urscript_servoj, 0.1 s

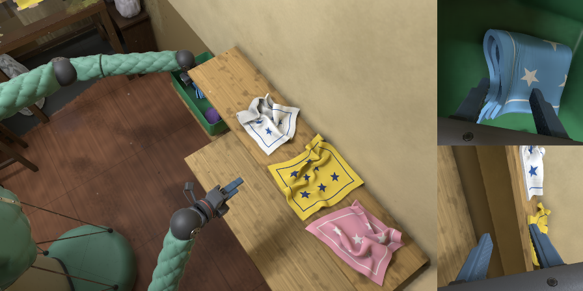R joints 19 29 -5 125 21 -66 -74, 802 -311 1123, 94 14 -31, 31 4 95, 50. L joints 60 32 -62 66 55 -76 -61, 1012 290 836, 26 0 -97, 97 0 26, 55. Torso joints 743. Base. Camera 595 -554 2079, 23 37 -90, 84 -55 -2
servoj([0.3370, 0.4990, -0.0917, 2.1901, 0.3717, -1.1545, -1.2929]) # right
rq_move(139) # right
servoj([1.0500, 0.5500, -1.0834, 1.1472, 0.9659, -1.3210, -1.0625]) # left
rq_move(127) # left
set_torso([0.743])
set_base([0.000, 0.000, 0.0000])

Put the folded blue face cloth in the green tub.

servoj([0.3362, 0.4989, -0.0917, 2.1899, 0.3714, -1.1536, -1.2929]) # right
servoj([1.0583, 0.5572, -1.0833, 1.1621, 0.9719, -1.3347, -1.0572]) # left
rq_move(123) # left
set_base([0.000, 0.000, 0.0002])
